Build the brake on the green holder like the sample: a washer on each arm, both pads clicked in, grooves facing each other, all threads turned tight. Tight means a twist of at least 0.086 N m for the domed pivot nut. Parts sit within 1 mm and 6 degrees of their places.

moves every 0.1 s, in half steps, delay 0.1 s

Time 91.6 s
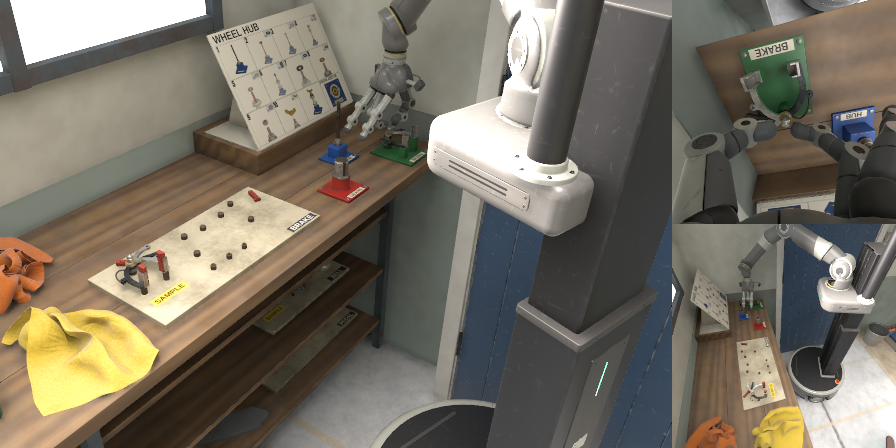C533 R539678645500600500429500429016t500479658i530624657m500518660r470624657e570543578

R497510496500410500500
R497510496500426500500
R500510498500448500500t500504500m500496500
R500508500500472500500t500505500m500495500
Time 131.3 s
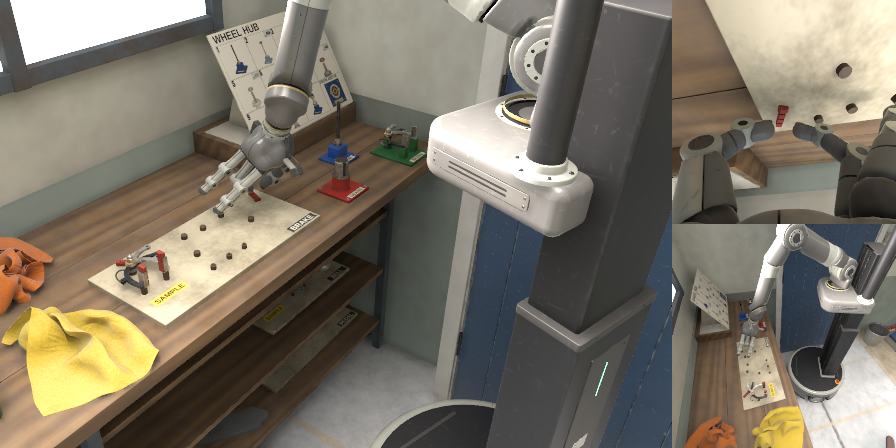C533 R457685569470592523427493432021t500476658i530625657m500521660r470625657e508531527

R502508500
R502516498
R502520498
R500520500
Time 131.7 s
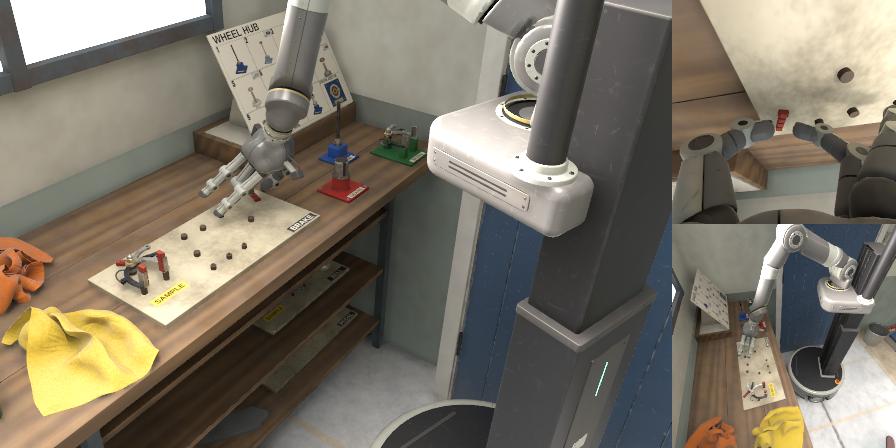C533 R457688569470592523427493432021t500476658i530625657m500521660r470625657e507532526

R500516502
R500512502
R500508500
hold
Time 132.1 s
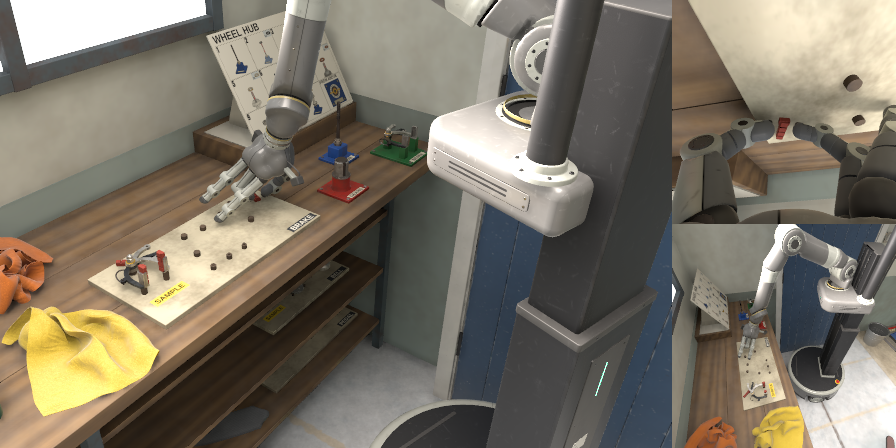C533 R457691569470592523427493432021t500476658i530625657m500521660r470625657e505536526

hold
Rt500505500m500496500
Rt500506500
Rm500496500
Rt500504500m500495500
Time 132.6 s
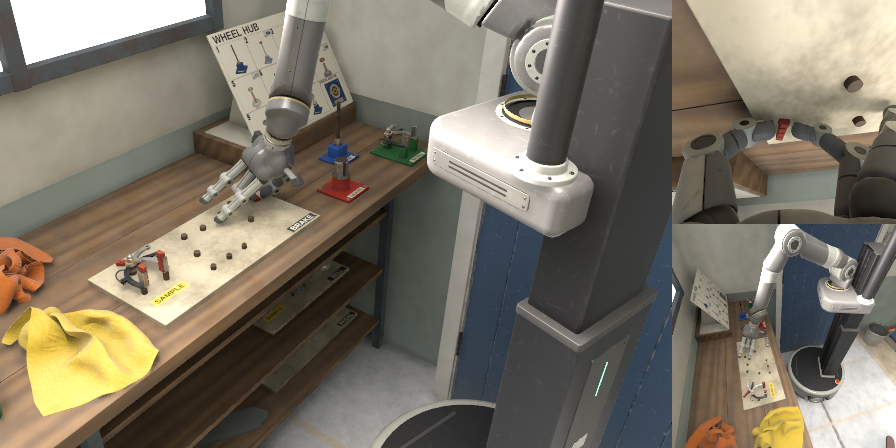C533 R457691569470592523427493432014t500480658i530625657m500518660r470625657e505536526

Rt500503500
Rt500503500m500495500
Rt500504500m500495500
Rt500500499m500498499r500499501
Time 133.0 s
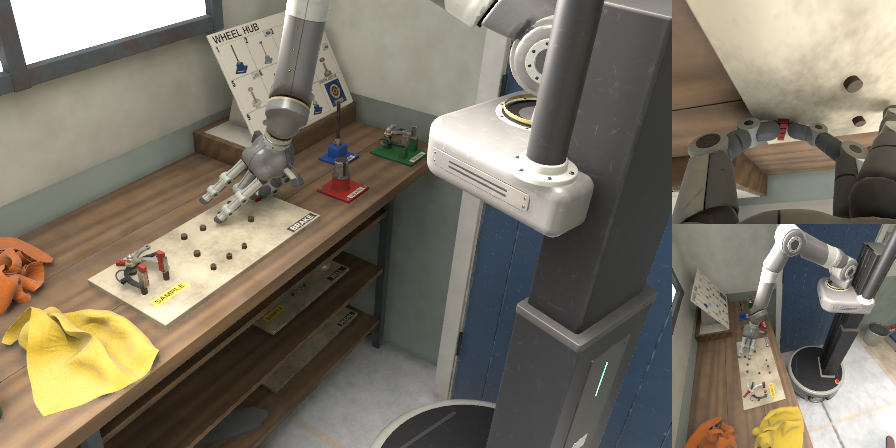C533 R457691569470592523427493432008t500483658i530625657m500514660r470625657e505536526

Rt500503497i500495505m500494496r500496504
Rt500505496i500493506m500490493r500493506
Rt500506496i500493506m500490494r500491507
Rt500508496i500492506m500489494r500490507
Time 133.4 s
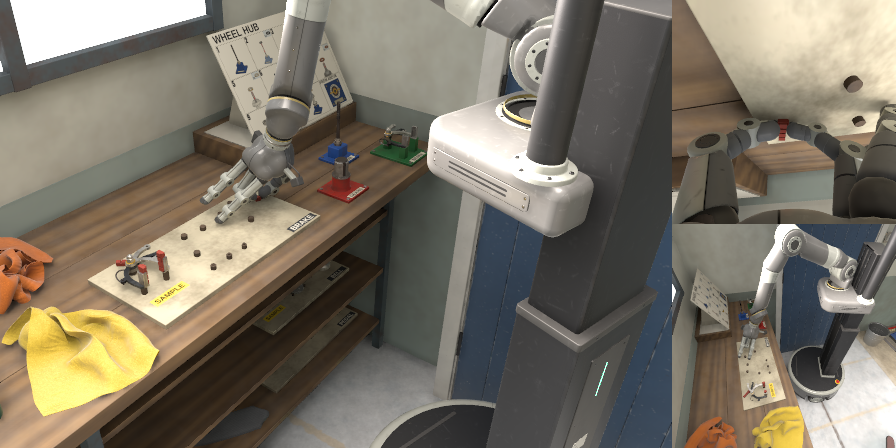C533 R457691569470592523427493432007t500483658i530620661m500513660r470619662e505536526

Ri500492506r500494505
Ri500492506r500498502
Ri500492505
R502498502i500492505r500499500
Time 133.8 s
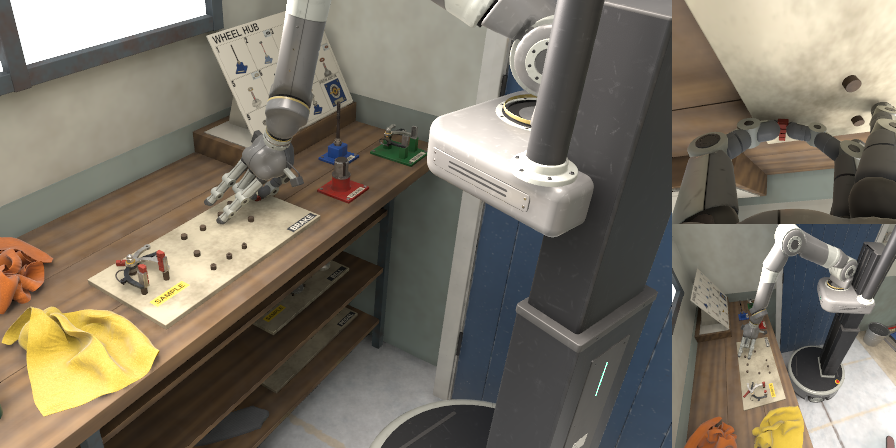C533 R457691569469592523427492432007t500483658i530615665m500513660r470609670e505536527

R502486502i500492505
R504472499502498498500i500492505r500501499
R509464494494490491500i500492505
R515462491487482486500i500492505
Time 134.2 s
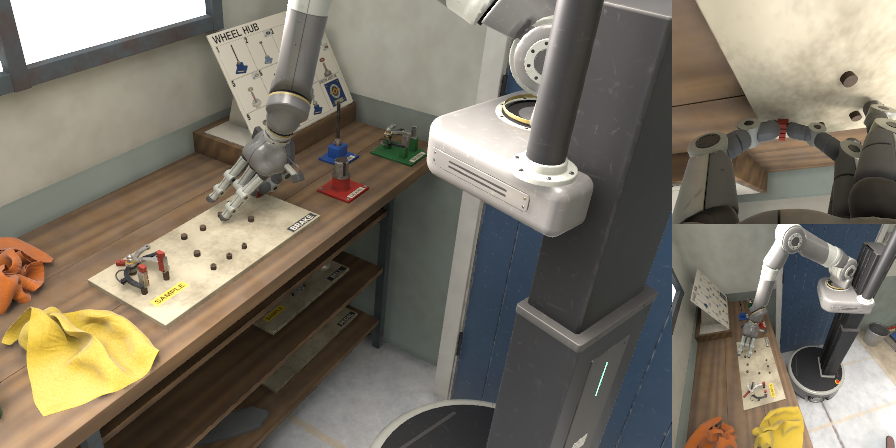C533 R457688569469593523428493431007t500483658i530607670m500513660r470603673e507533527

R517464495484476483500t500508495i500493504e579476591
R513474495483470475500e573500592
R509482492480466471500e560522586
R509486494479464467500
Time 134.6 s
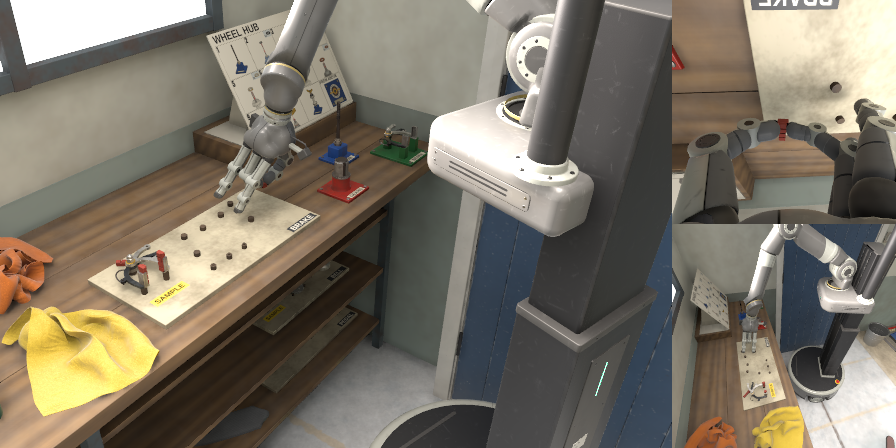C533 R461680566483598506443496418007t500483658i530599675m500513660r470603673e524529548

R513490491479462463500e499540529
R512490487480460461500e467542496
R511492482483456456500
R513496481488454451500
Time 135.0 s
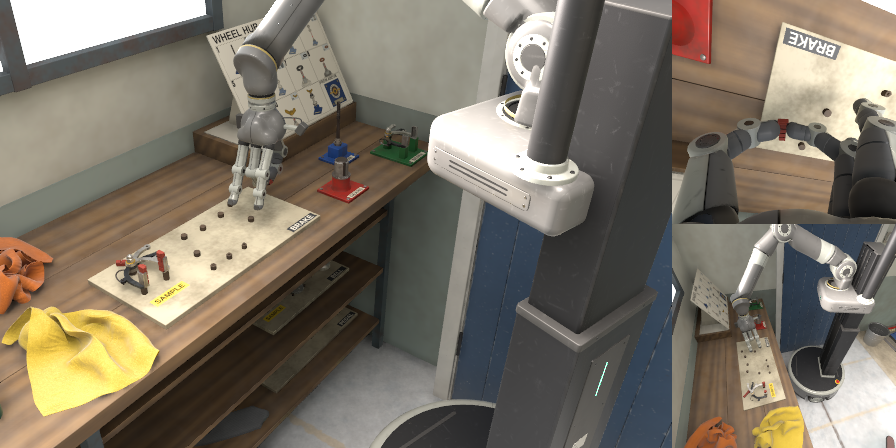C533 R465678564512599491468496405007t500483658i530598675m500513660r470603673e519538550

R517500482494452450500
R517502480498452449500
R516504478502452449500
R518506478506452448500
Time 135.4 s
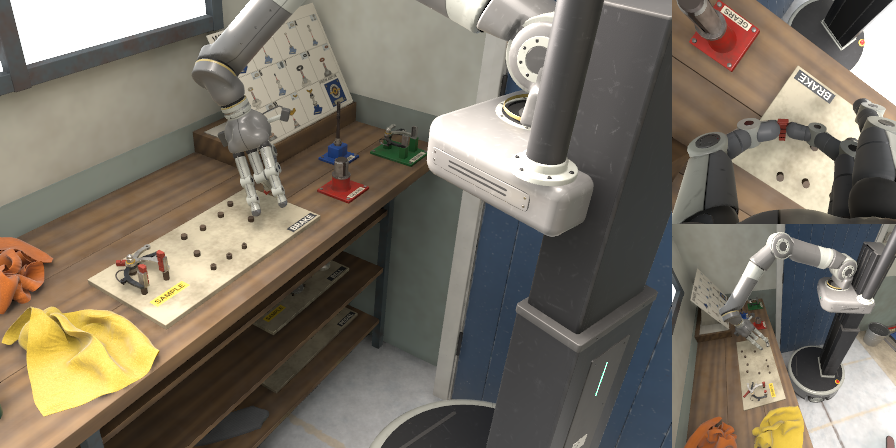C533 R469677561549587499503497400007t500483658i530598675m500513660r470603673e504553538

R520508478512452449500
R520508476517450450500
R522510475521450451500
R524514475526452456500
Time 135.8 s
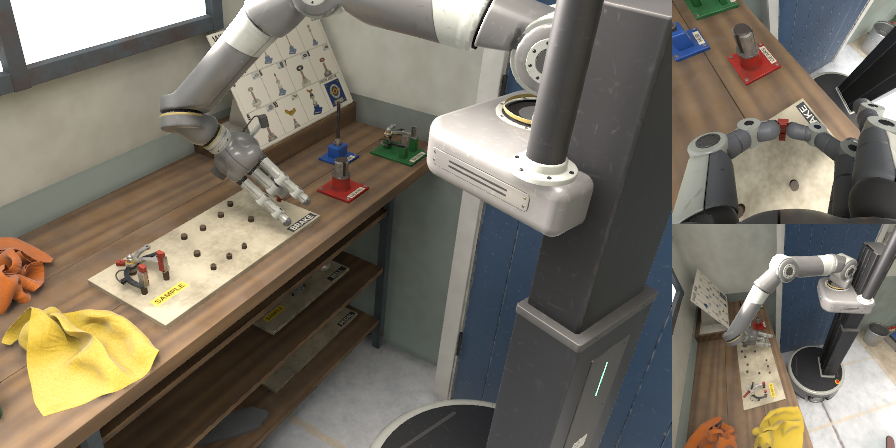C533 R474678557572563529539498408007t500483658i530598675m500513660r470603673e492568517

R528522474524460465500
R530528476519470474500
R520528486511484486500
R507522495
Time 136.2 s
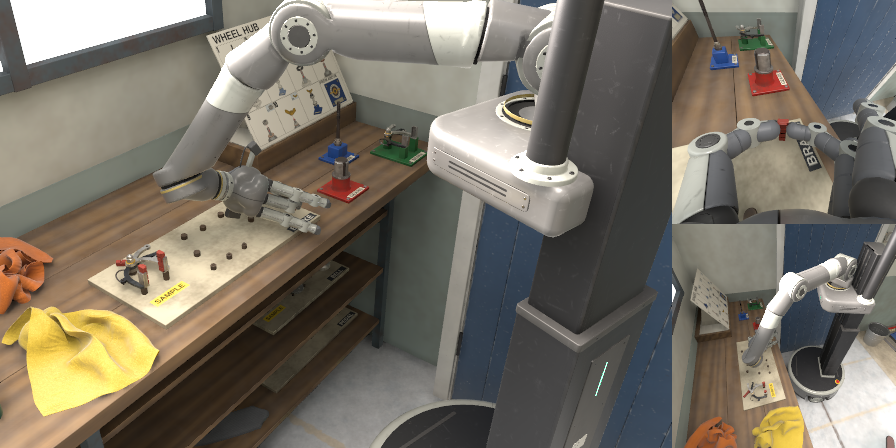C533 R480683552573539556561499421007t500483658i530598675m500513660r470603673e488578503

R502514500
hold
hold
Rt500506497i500499500m500492497r500504498
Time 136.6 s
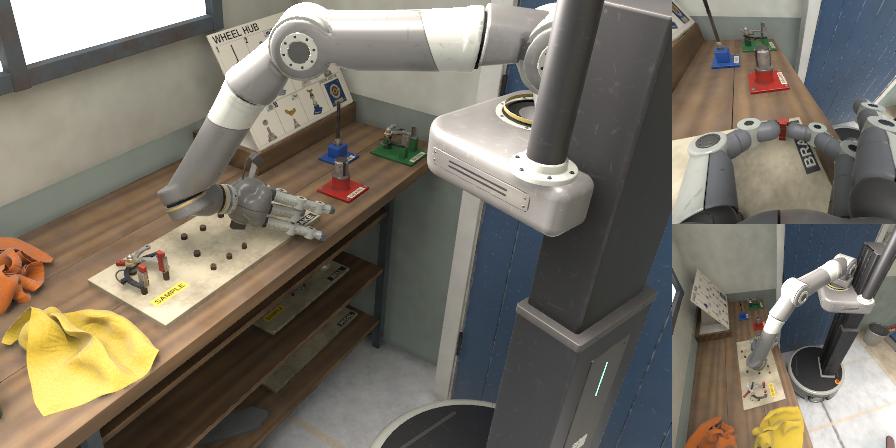C533 R480685552573538557562500421007t500483658i530598675m500513660r470603673e488579502

Rt500502499m500498499r500501499
Rt500499500i500501500m500501500r500500499
Rt500497500i500501500m500502500r500499501
Rt500496500m500504500
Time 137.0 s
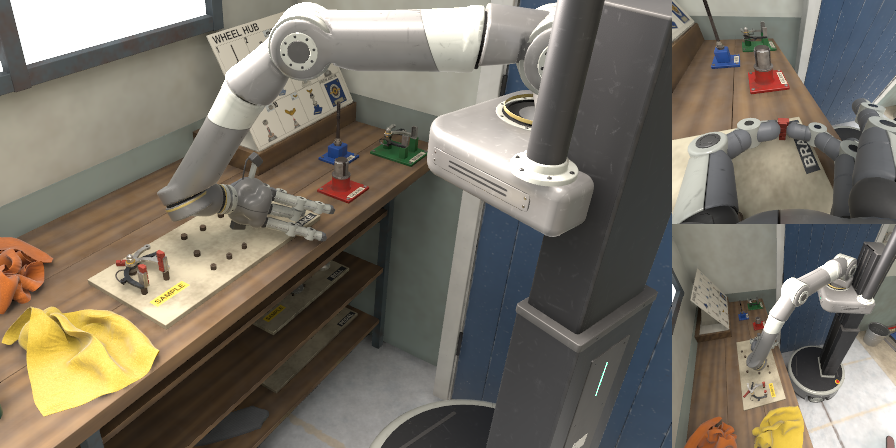C533 R480685552573538557562500421007t500483658i530599675m500514660r470603673e488580502

Rt500493500i500507496m500508500r500506497
Ri500514491r500513491
Ri500515490r500510493
Ri500515489r500509493
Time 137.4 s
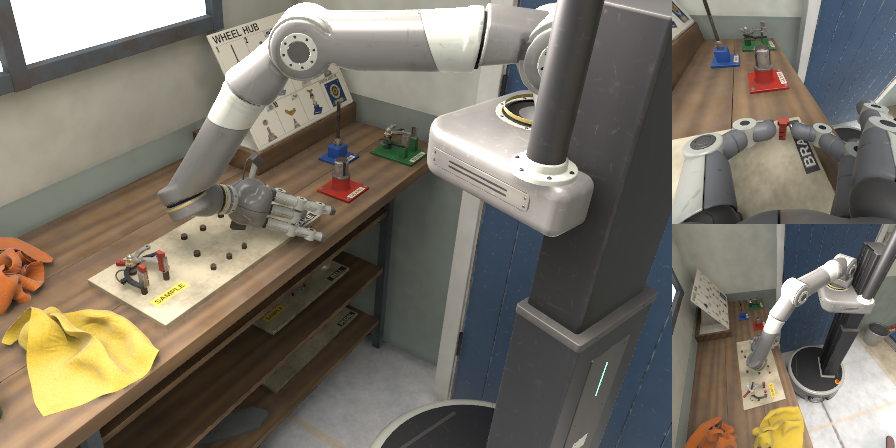C533 R480685552573538557562500421021t500477658i530607670m500521660r470612668e488579502

Ri500513490r500508494
Ri500510493r500509492
Ri500506495r500507494
hold
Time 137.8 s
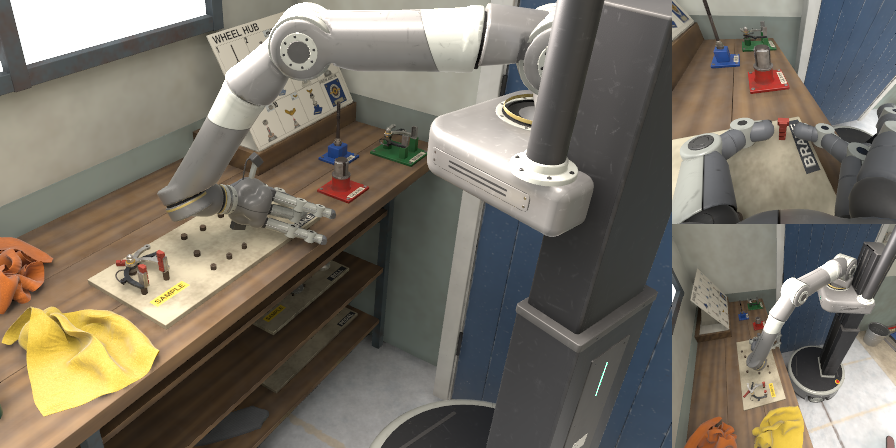C533 R480685552573538557562500421023t500475658i530622659m500522660r470620661e488579502

Ri500501499
R502498500496500503500i500501499r500501499
R502498502485500519500
R503498504474502534500
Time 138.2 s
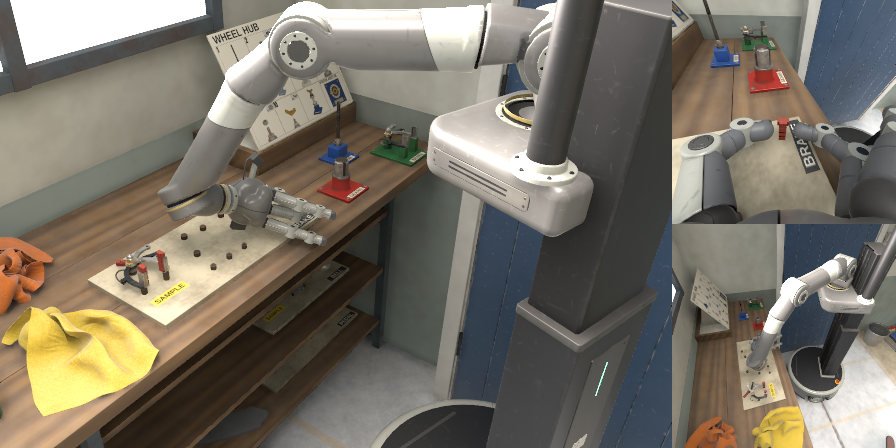C533 R481685552572541556562499422023t500475658i530624657m500522660r470624657e489573506

R503494506469502541500
R505496503467502541500
R504496501467502541500
R502496502468502543500
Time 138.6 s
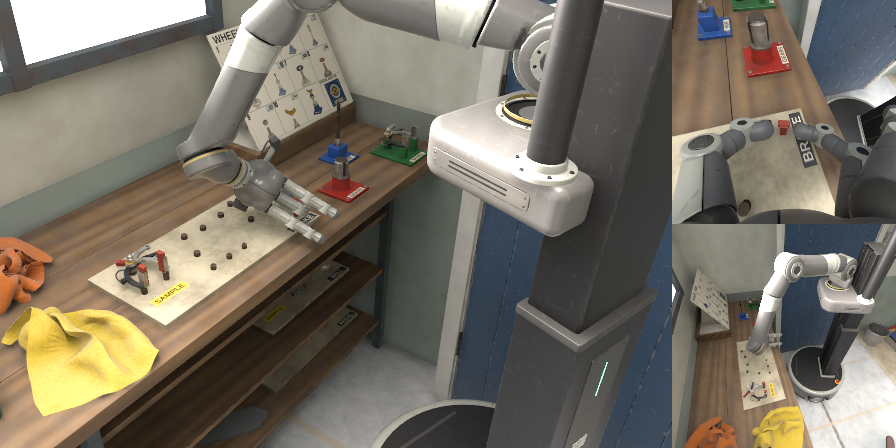C533 R481685553555572543561500421023t500475658i530624657m500522660r470624657e497550523

R505496503468502543500
R505498505467502541500e583434590
R505498505467502541500
R505500507468502543500
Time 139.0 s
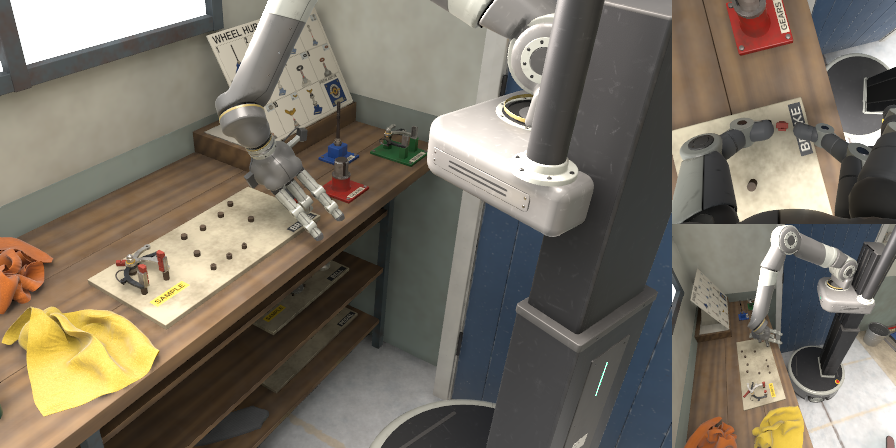C533 R481685552529593522560500420023t500475658i530624657m500522660r470624657e514535541

R507502505468502543500
R505502505471502538500t500505500m500495500
R503502506484500522500
Rt500505500m500495500
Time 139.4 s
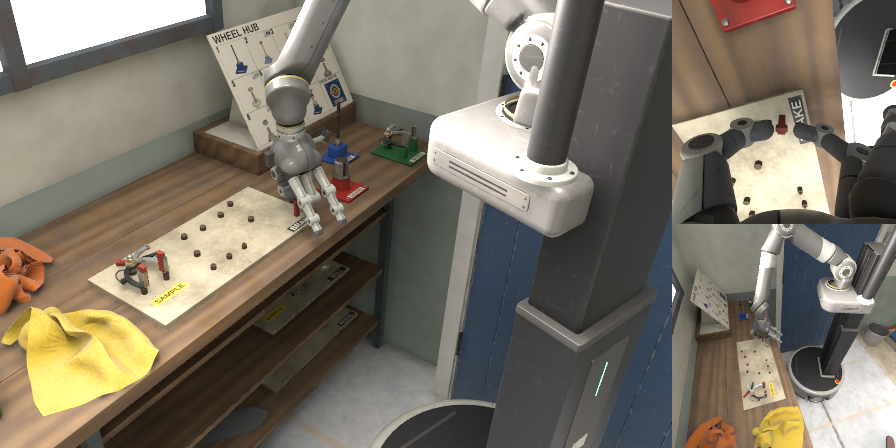C533 R482685553501600501559501419019t500477658i530624657m500520660r470624657e530531555

R498502498t500504500m500495500
R500500500498500500500t500503500m500495500
Rt500499499m500499499
Rt500501498i500497503m500496497r500497503
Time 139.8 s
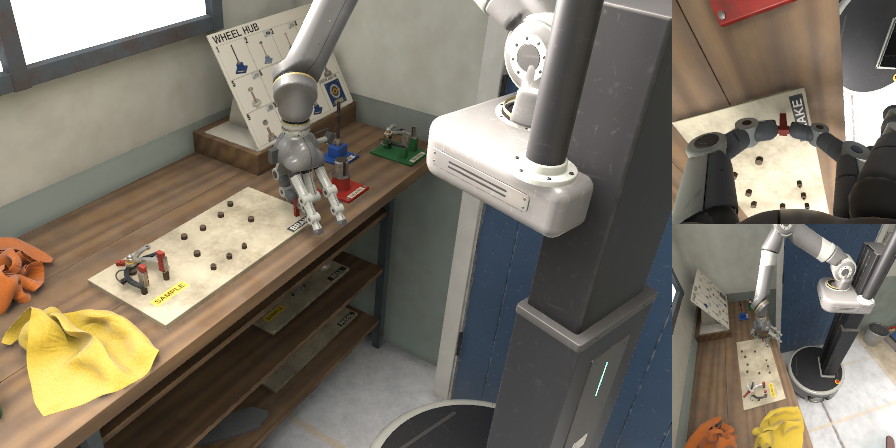C533 R481685553500600500559500419012t500480659i530624657m500516661r470624657e531531556

Rt500504496i500494505m500492495r500493506
Rt500506496i500493506m500490495r500493506
Ri500492506r500492506
Rt500507498i500492506m500490496r500492506
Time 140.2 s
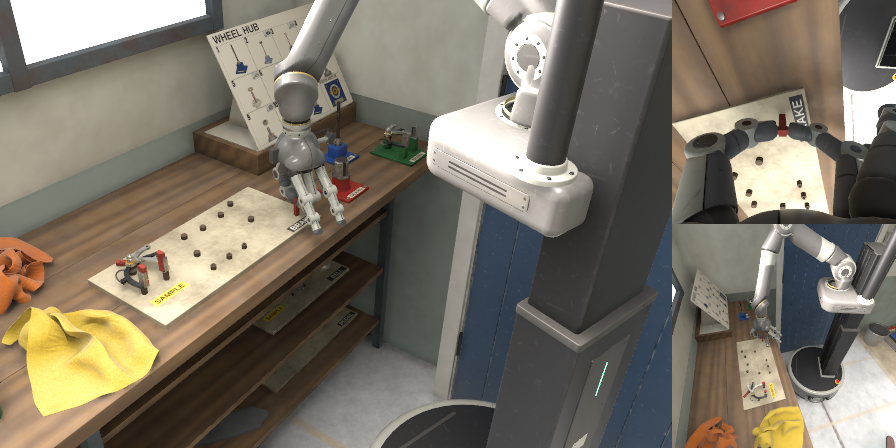C533 R481685553500600500559500419010t500481657i530619662m500514659r470618662e531531556

Ri500492506r500492506
Ri500492505r500492505
R500496500i500492505m500490495r500492505
R500482502t500506497i500492505r500492505
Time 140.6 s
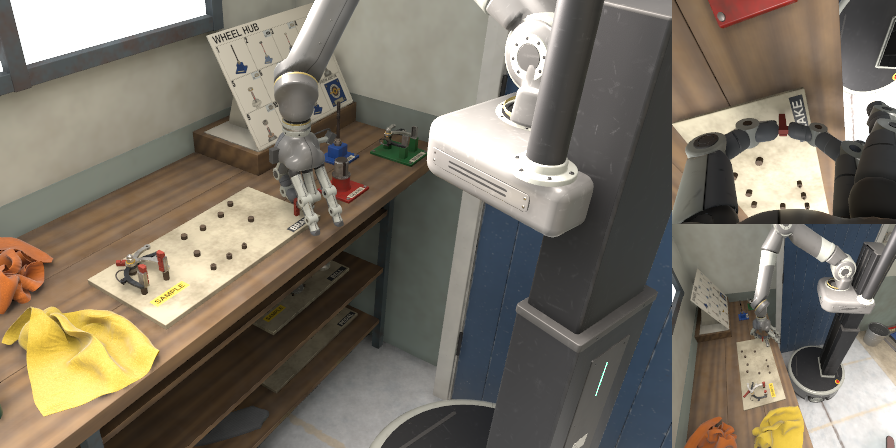C533 R481685553500600500559500419009t500482657i530609669m500514660r470608670e532531556

R503466506i500492505r500492505
R516452517500504500500i500492504r500494503
R529442533500512500500
R545434550500532500500i500495502
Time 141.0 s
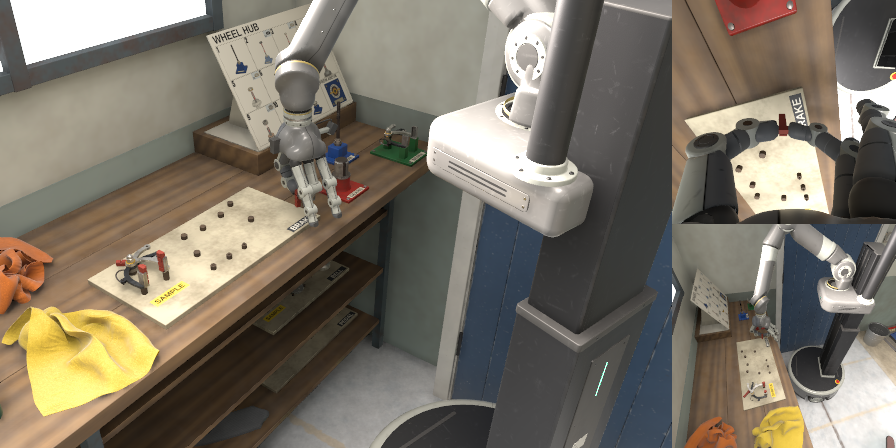C533 R484677555500600500557500418009t500482657i530599674m500514660r470599675e539523556

R555434563498554500500i500496502r500497501
R561442570498576498500
R561452574498590498500r500496501
R563462573496596501500
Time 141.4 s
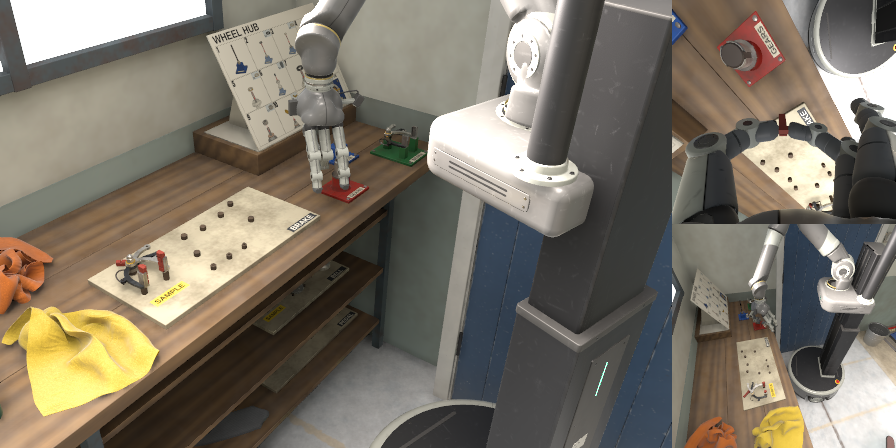C533 R494664568500600500522500402009t500482657i530595676m500514660r470597675e550515555

R565470573496598501500
R568480578498598500500
R566488579498596500500
R566496579498594500500
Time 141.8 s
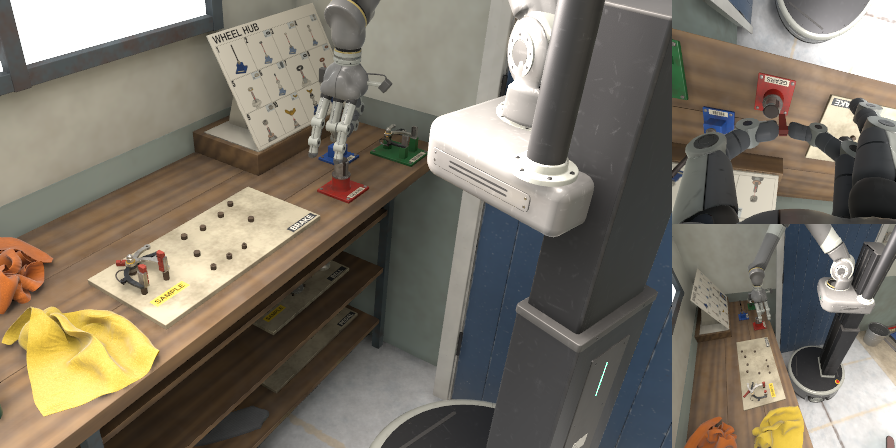C533 R511657587498600498441497420009t500482657i530594677m500514660r470594676e563509555

R568502576500594500500
R568506576500596500500
R566508579500596502500
R568514578502596502500
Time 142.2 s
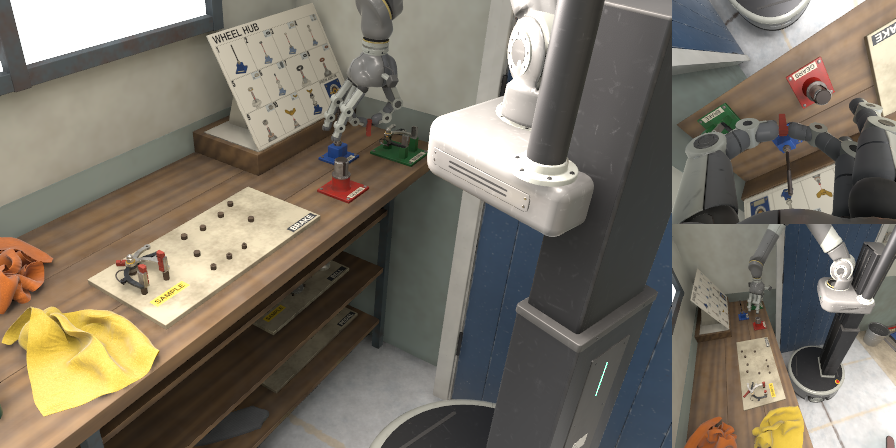C533 R525658604496600499402496482009t500482657i530594677m500514660r470594676e567511558

R568518576502592502500
R563522573502578502500
R561524570502562500500
R552526559500538500500
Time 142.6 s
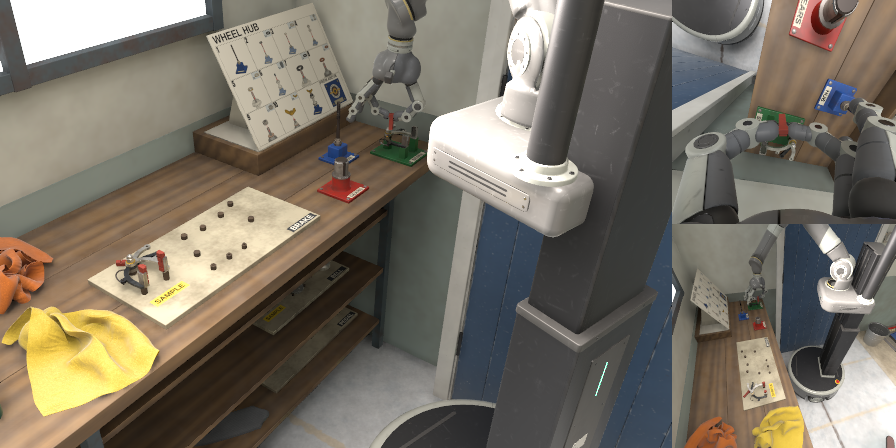C533 R540662621496600503411495546009t500482657i530594677m500514660r470594676e568517563

R539526545502518500500
R526526530502508500500
R513522516
R505514507
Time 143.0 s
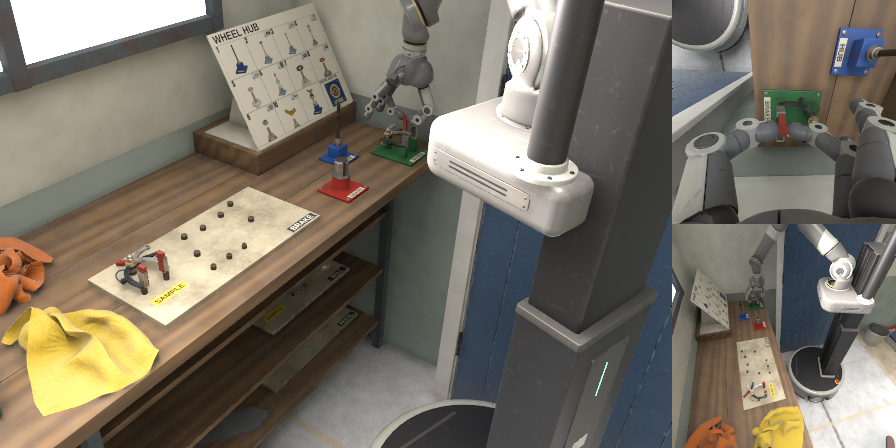C533 R548668630496600503419495559009t500482657i530594677m500514660r470594676e570523568

hold
hold
hold
R502502500504498499500
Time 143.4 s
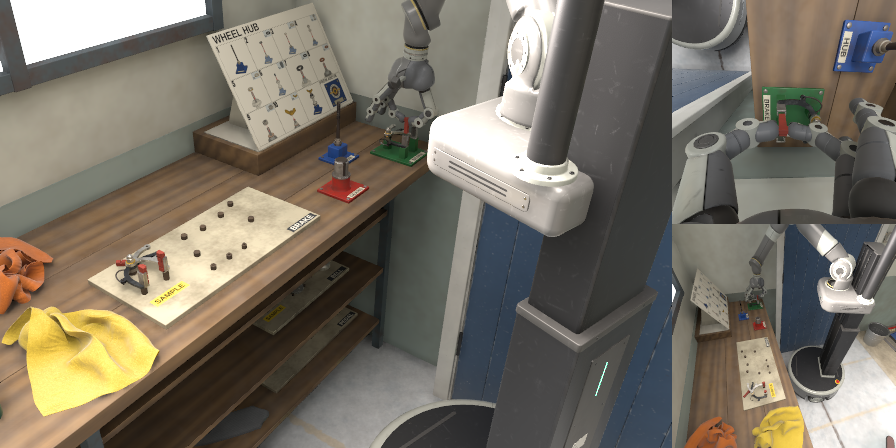C533 R548669631496600504419495558009t500482657i530594677m500514660r470594676e570524569

R502506500506498499500
R502506498m500489494
R500506500
R500508502
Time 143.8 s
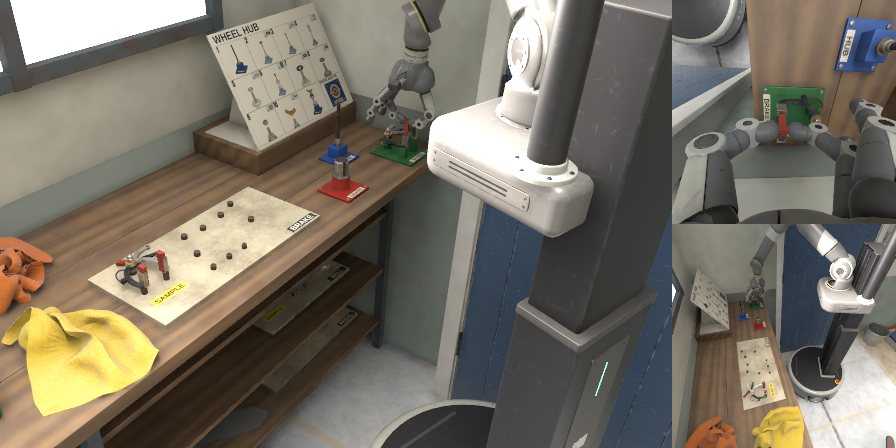C533 R549670631497600506418493557009t500482657i530594677m500514660r470594676e569524568

R500508500
hold
hold
R500500500
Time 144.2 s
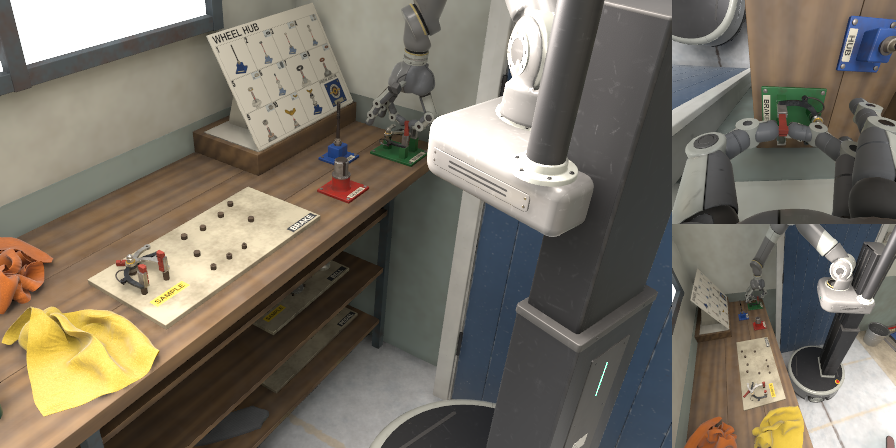C533 R549672631497600506418493557009t500482657i530594677m500514659r470594676e569524569

hold
hold
R500504500
R500510500500500498500
